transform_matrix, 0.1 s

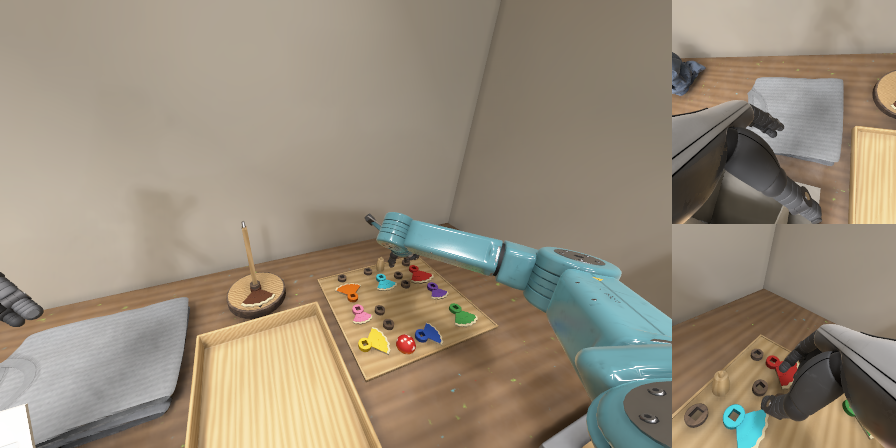R 547 -547 91, 38 -9 -92, -17 -99 3, 24, tips 15 20 124, 15 74 125, 6 44 74. L 586 131 284, -31 -40 -86, -79 -40 47, 96, tips 15 12 123, 21 -106 124, 4 -106 125. Base. Head -36 28. Camera 176 -53 530, 72 -51 -47, -58 -81 0
right matrix: 0.911 -0.167 0.378 0.547 -0.145 -0.986 -0.088 -0.547 0.387 0.025 -0.922 0.091; gripper: 0.024; thumb: 0.015 0.020 0.124; index: 0.015 0.074 0.125; middle: 0.006 0.044 0.074
left matrix: 0.531 -0.790 -0.309 0.586 -0.826 -0.399 -0.398 0.131 0.191 0.466 -0.864 0.284; gripper: 0.096; thumb: 0.015 0.012 0.123; index: 0.021 -0.106 0.124; middle: 0.004 -0.106 0.125
base: 0.000 0.000 0.000
head: -0.621 0.492

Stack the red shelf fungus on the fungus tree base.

right matrix: 0.905 -0.231 0.358 0.531 -0.205 -0.972 -0.111 -0.606 0.374 0.027 -0.927 0.082; thumb: 0.016 0.020 0.124; index: 0.015 0.073 0.125
left matrix: 0.530 -0.790 -0.309 0.586 -0.826 -0.400 -0.397 0.131 0.190 0.466 -0.864 0.284
